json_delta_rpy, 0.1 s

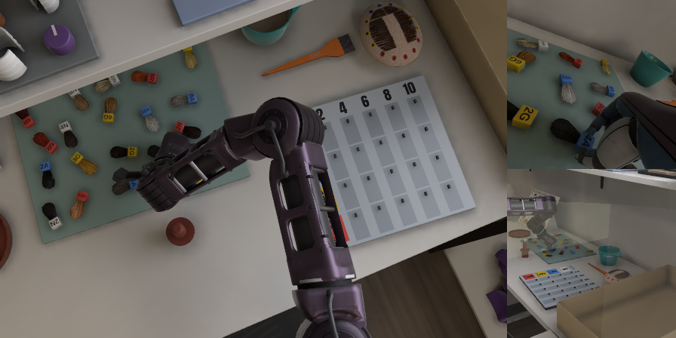R 519 -109 23, 13 12 -98, 67 -74 0, 7, tips 13 26 104, 13 54 105, 5 36 56, -8 33 51, -18 33 46. Base. Camera 177 -104 1130, 20 -12 -97, -52 -85 0

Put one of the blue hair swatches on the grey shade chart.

{"arm": {"position": {"x": -0.1, "y": -0.3, "z": 3.4}, "grip": 0.00, "middle": {"middle_x": 0.0, "middle_y": 0.0, "middle_z": -1.4}, "ring": {"ring_x": 0.1, "ring_y": -0.2, "ring_z": -1.1}, "little": {"little_x": -0.4, "little_y": 0.0, "little_z": -1.1}}}
